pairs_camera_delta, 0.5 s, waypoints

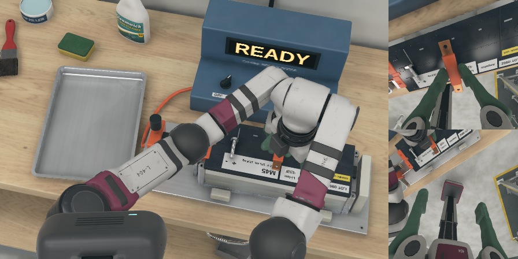R 178 69 1201, -2 55 83, 54 71 -46, 100. L 208 44 1503, 1 52 85, 97 21 -14, 23. Camera 1440, 2 -55 -83

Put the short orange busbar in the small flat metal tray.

R: position x=-1 y=+0 z=+0 | L: position x=-140 y=-95 z=+65 rotation rx=-1.1 ry=-4.9 rz=-9.8 grip=-22
